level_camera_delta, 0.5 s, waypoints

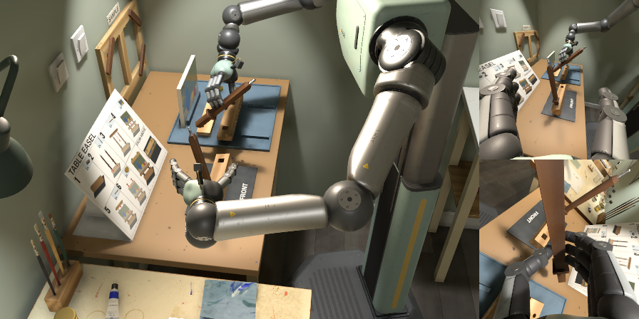R -86 1022 1453, -12 56 -82, -75 -59 -30, 14, tips 0 -17 144, 23 15 146, 0 15 146, -23 15 147. L -112 893 986, -5 15 99, 100 1 5, 126, tips 0 76 145, 23 -74 147, 0 -74 147, -23 -74 147. Base. Camera 1249, -2 66 75, 100 3 0

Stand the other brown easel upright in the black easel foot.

R470470445470535437486t500528485i500484493m500484493r500483493 L500500500500500500500 B500500500
